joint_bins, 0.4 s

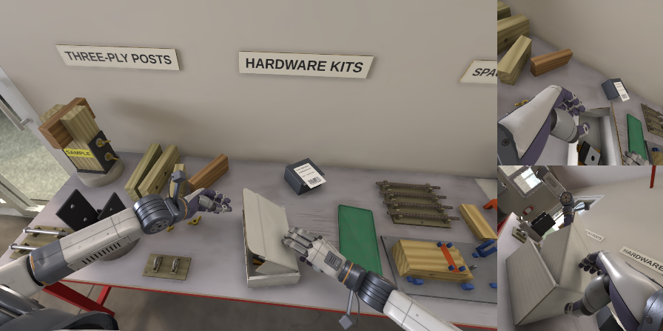R joints 26 41 -72 87 1 29 26, 448 -22 94, 37 67 -65, 10 66 74, 78, tips 15 0 124, 21 93 125, 4 94 125, -12 95 122, -27 92 108. L joints -5 54 -23 118 35 -34 105, 483 203 182, 29 -84 -46, -79 -48 38, 23, tips 15 -28 124, 21 -66 125, 4 -66 125, -13 -66 121, -27 -68 110. Torso joints 845. Base. Head 17 46. Camera 127 23 758, 67 21 -72, 30 -96 0

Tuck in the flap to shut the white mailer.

128 128 128 127 128 128 128 205 128 128 128 128 128 128 128 128 128 128 128 128 128 128 128 133 141 133 151 171 80 157 61 128 128 128 128 128 128 128 128 128 128 128 128 128 128 128 128 128 128 128 128 128
